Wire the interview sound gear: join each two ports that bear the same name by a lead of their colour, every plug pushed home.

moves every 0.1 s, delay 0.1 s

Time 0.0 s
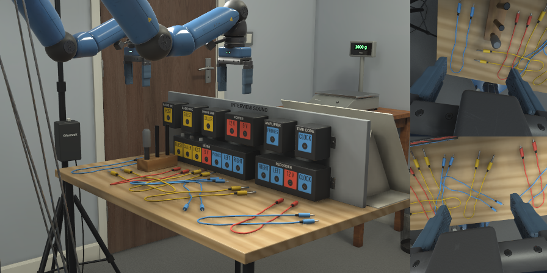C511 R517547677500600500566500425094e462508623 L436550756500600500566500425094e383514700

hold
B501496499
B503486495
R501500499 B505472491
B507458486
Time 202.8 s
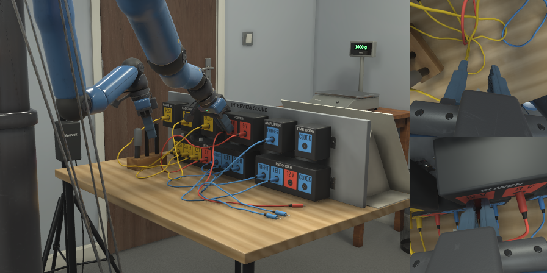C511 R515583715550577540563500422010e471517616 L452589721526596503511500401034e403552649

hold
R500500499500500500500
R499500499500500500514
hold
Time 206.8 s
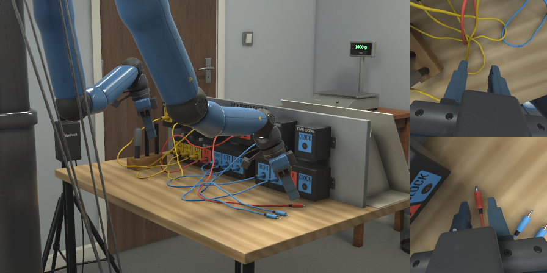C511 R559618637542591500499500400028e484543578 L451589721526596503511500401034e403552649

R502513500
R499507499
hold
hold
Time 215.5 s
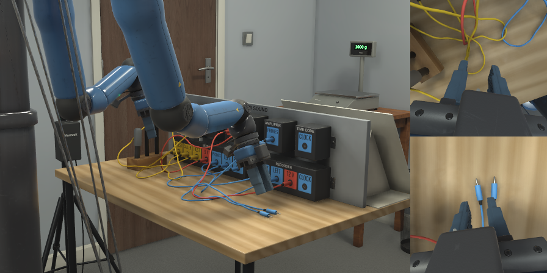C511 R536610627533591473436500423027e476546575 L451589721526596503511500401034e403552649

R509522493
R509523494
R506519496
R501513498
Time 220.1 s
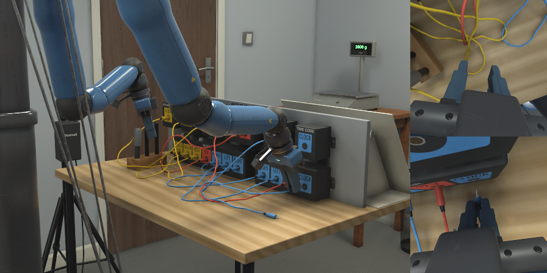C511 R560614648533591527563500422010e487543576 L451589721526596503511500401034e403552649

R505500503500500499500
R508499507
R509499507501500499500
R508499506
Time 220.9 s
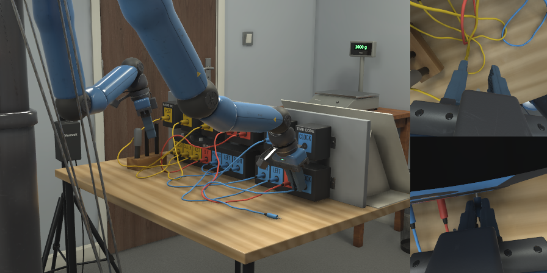C511 R564614651533590527563500422010e491539580 L451589721526596503511500401034e403552649

R511498507
R511498508
R510497507
R510498507503500497500
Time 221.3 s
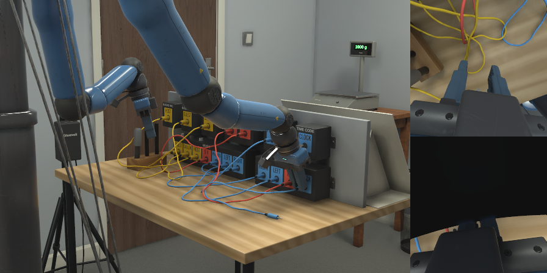C511 R565614652533591527563500422010e493537582 L451589721526596503511500401034e403552649

R505499503502500497500
R501499500501500498500
R500499499
hold
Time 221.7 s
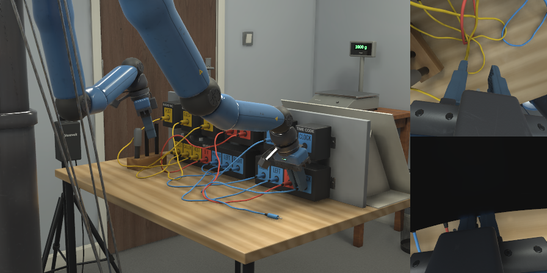C511 R565614652534590527563500422010e492538581 L451589721526596503511500401034e403552649

hold
R501499500500500500513
hold
hold
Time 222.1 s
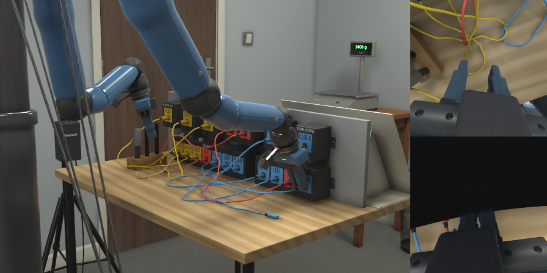C511 R565614652534590527563500423010e492538581 L451589721526596503511500401034e403552649

hold
R498498499
R494489496
R491480493500501500504
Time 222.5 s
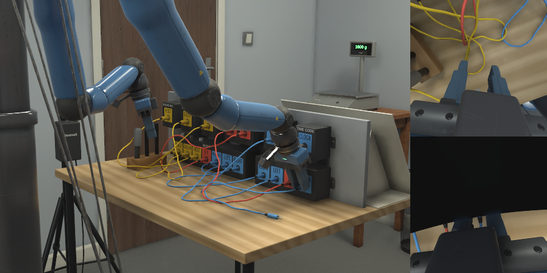C511 R565614652534590527563500422023e492539581 L451589721526596503511500401034e403552649

R489479489500506500500
R488485486500511500500
R489494485500515501500
R490500486499517501500
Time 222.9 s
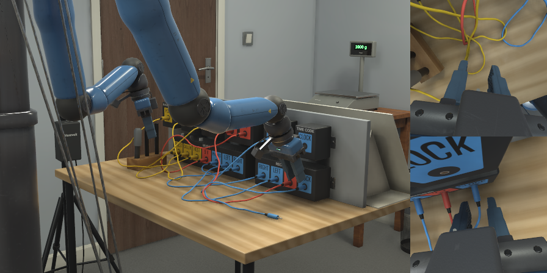C511 R561606647536590524556500417027e485544575 L451589721526596503511500401034e403552649

R490503486499517501500
R490503486499518501500
R489502486499518502500
R489501486500517501500
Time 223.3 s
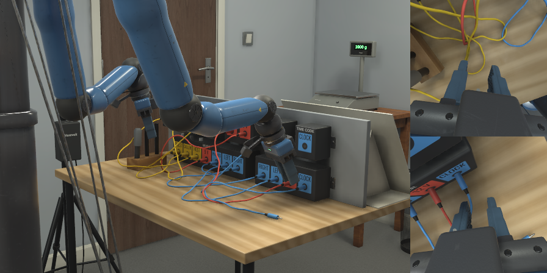C511 R556606641540591513533500405027e481546573 L451589721526596503511500401034e403552649

R489502485500517501500
R489503485500518502500
R489502486500518502500
R489502486500518501500
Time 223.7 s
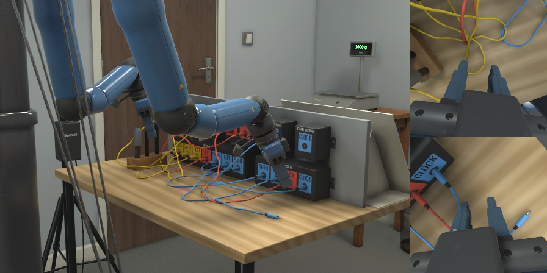C511 R551607634540592503506500400027e478547571 L451589721526596503511500401034e403552649

R488503486500517501500
R488503485500517501500
R489502486500518502500
R489502486500518502500
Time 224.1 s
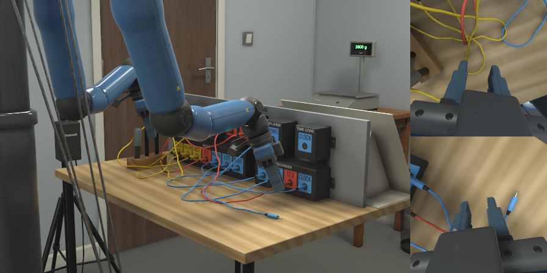C511 R546608628537592493479500402027e476548569 L451589721526596503511500401034e403552649

R488502486500517501500
R488502486500517501500
R488502486500517501500
R489502487501517501500
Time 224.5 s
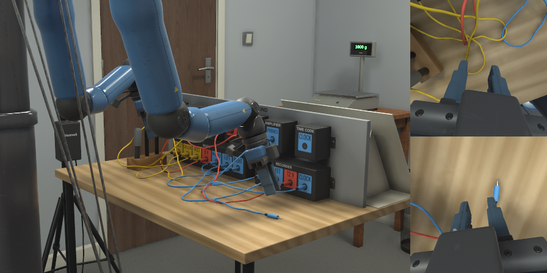C511 R541609622532593483454500411027e474549568 L451589721526596503511500401034e403552649

R491501490501514501500
R493501492500510501500
R496501496500505501500
hold
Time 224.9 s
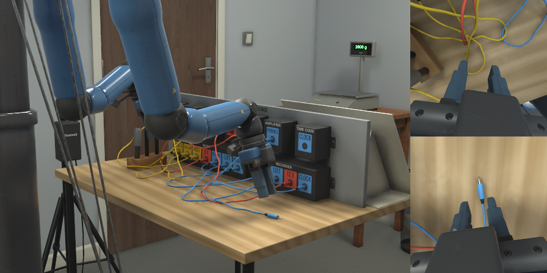C511 R537610618527594478436500423027e473550567 L451589721526596503511500401034e403552649

hold
R504508497
R507518494
R508523493
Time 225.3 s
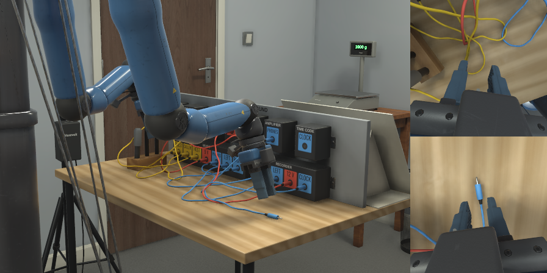C511 R537612617526594478435500424027e474550567 L451589721526596503511500401034e403552649

R507524494500501500500
R504520496
R501513498
R500506500
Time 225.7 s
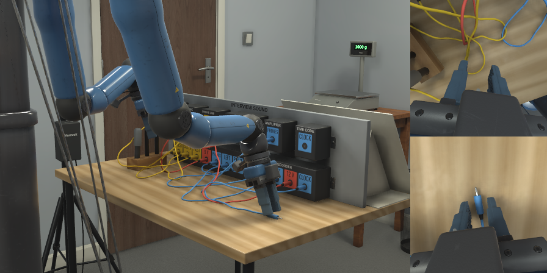C511 R540622614526594477435499424027e475549567 L451589721526596503511500401034e403552649

R500502500
hold
R500501500500500500473
hold
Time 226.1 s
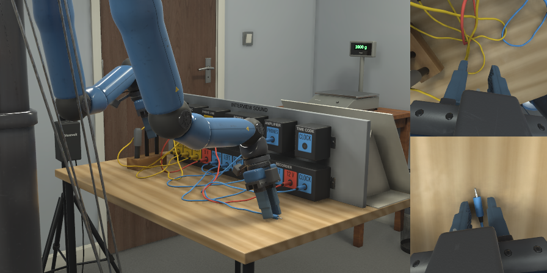C511 R540623614526594478435500424027e476549568 L451589721526596503511500401034e403552649

hold
hold
hold
hold
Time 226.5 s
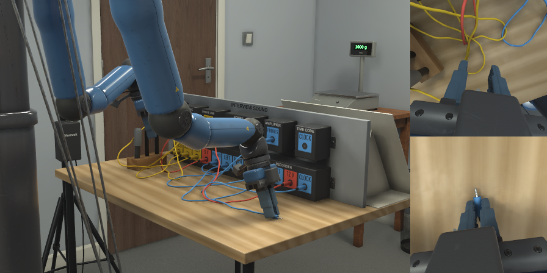C511 R540623614526594478435500424010e476549568 L451589721526596503511500401034e403552649

hold
hold
R500487500
R501472501500498500500
R503465504500494500500
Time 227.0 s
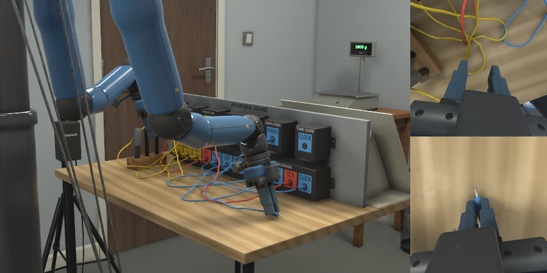C511 R540619614526594478435500424010e475549567 L451589721526596503511500401034e403552649

R504466508500489500500
R505474511500485500500
R507482513500482500500
R508486515500481500500
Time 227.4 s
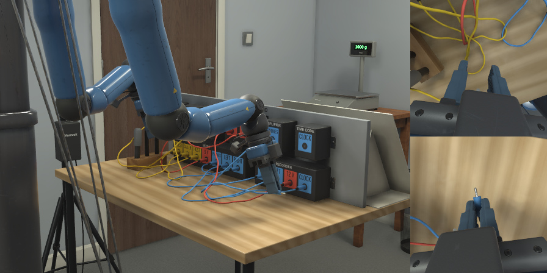C511 R542606618530594483450500413010e474550566 L451589721526596503511500401034e403552649

R507487515500481500500
R507488514500481500500
R507487514500482500500
R507487514500482500500
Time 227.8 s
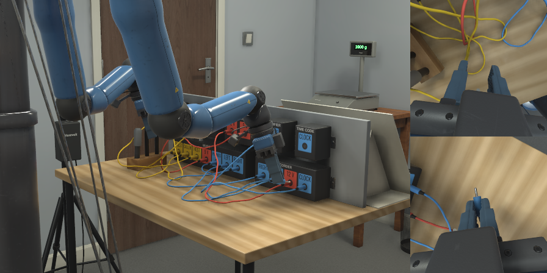C511 R546601625533594492477500403010e475549567 L451589721526596503511500401034e403552649

R507488514500482500500
R506488514500481500500
R506488514500481500500
R507488514500482500500
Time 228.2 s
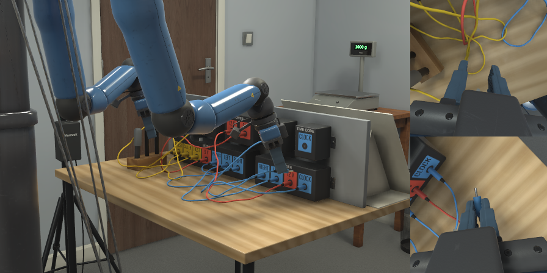C511 R548596631534594502506500400010e477548569 L451589721526596503511500401034e403552649

R507487514501482500500
R506488514501481500500
R505488514500481500500
R505488514500482500500
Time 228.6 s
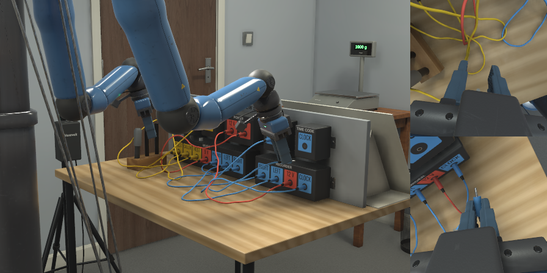C511 R551590637532594512534500406010e480547571 L451589721526596503511500401034e403552649

R506488514500482500500
R507488514500482500500
R509489515500484500500
R512493516500490500500
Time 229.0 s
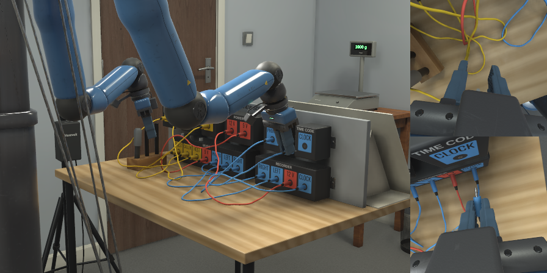C511 R554585644528594520558500419010e484545574 L451589721526596503511500401034e403552649

R515497515500496500500
R511499509
hold
hold
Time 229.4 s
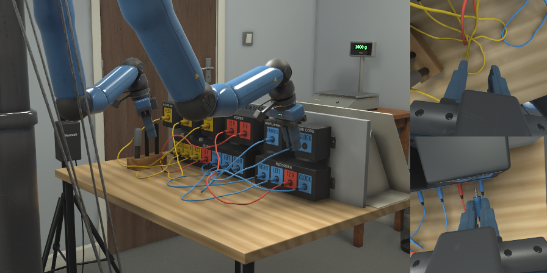C511 R559584649526594522563500422010e489541579 L451589721526596503511500401034e403552649

hold
hold
R504499503
R508499506
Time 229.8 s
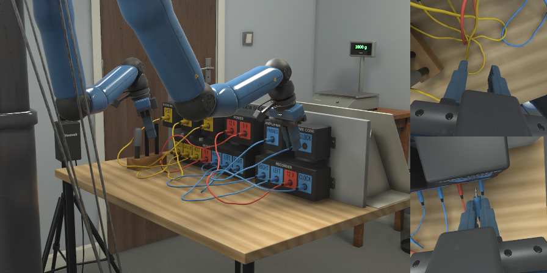C511 R559584649526594522563500422010e489541579 L451589721526596503511500401034e403552649

R509500507
R507500506
R506499505500500499500
R507499505
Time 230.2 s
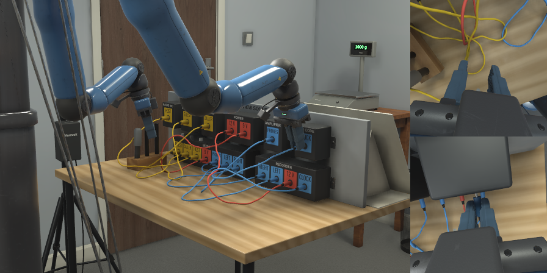C511 R563584651526594521563500422010e492538581 L451589721526596503511500401034e403552649

R508498506
R509498506501500499500
R511498508502500498500
R511497509
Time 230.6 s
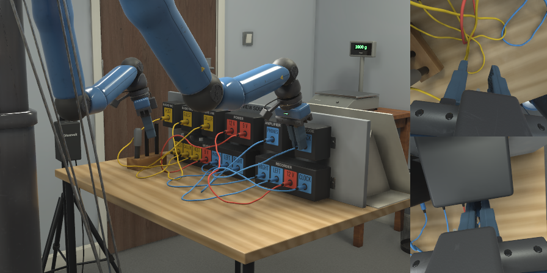C511 R564584653526594521563500423010e494536583 L451589721526596503511500401034e403552649

R510497507502501497500
R509498506503501496500
R505498503503500497500
R500499499501500499500
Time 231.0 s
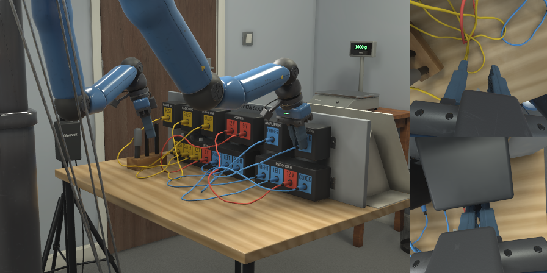C511 R564584653526594521563500422010e494535584 L451589721526596503511500401034e403552649

R499499498
hold
hold
hold
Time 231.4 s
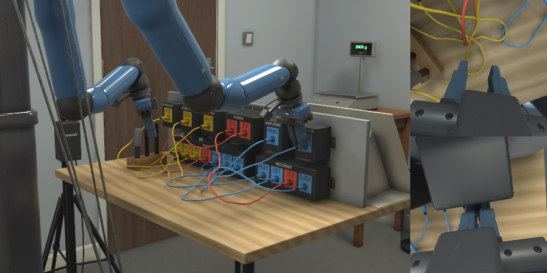C511 R564584653527594522563500422010e493537583 L452589721526596503511500401034e403552650

R499499499500500500514
R499499499
hold
hold
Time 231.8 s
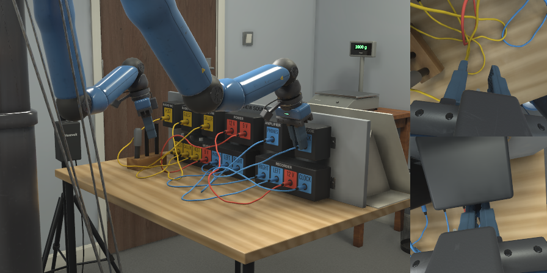C511 R564584653527594522563500422014e493537583 L452589721526596503511500401034e403552649

hold
hold
R500498500
R497489498
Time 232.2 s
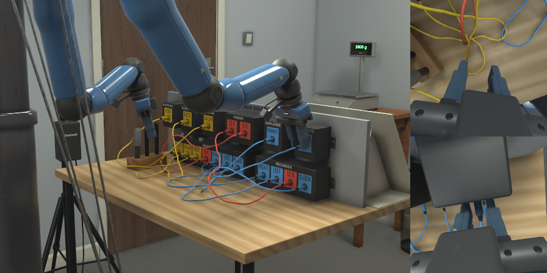C511 R564584652527594522563500422024e493537582 L451589721526596503511500401034e403552649

R492480494500500500505
R483479486
R474485479499500501500
R467495473498500502500
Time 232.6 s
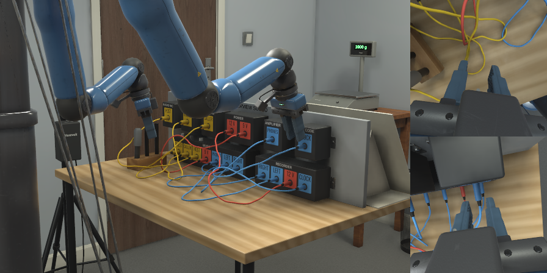C511 R559576648527594522563500422024e491539580 L451589721526596503511500401034e403552649

R462502469498500502500
R460506468498500503500
R461506468498500503500
R461506469498500503500
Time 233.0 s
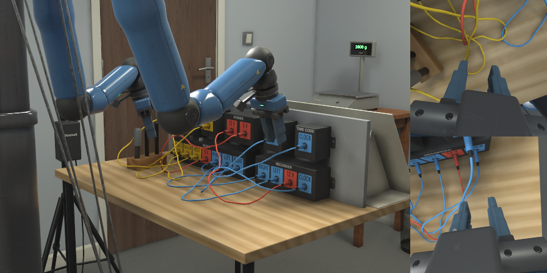C511 R543577635524595519563500422029e480547570 L451589721526596503511500401034e403552649

R462506470498500502500
R470505476498500502500
R479503483498500502500
R489502491
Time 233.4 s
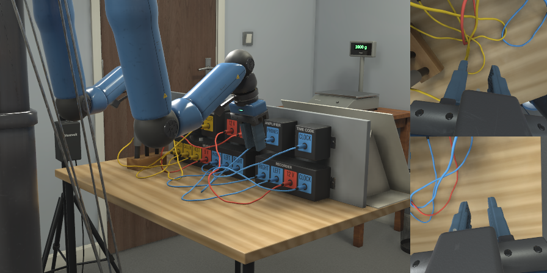C511 R528579624521596517563500422029e468552558 L451589721526596503511500401034e403552649

hold
hold
hold
hold
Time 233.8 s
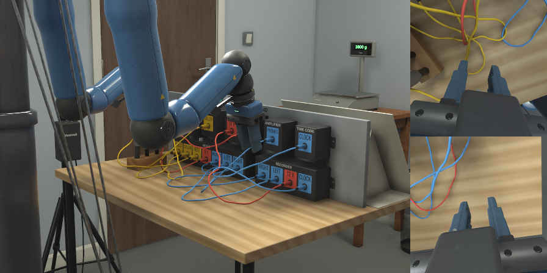C511 R527579622520597516563500422029e467553556 L451589721526596503511500401034e403552649

hold
hold
hold
hold
hold
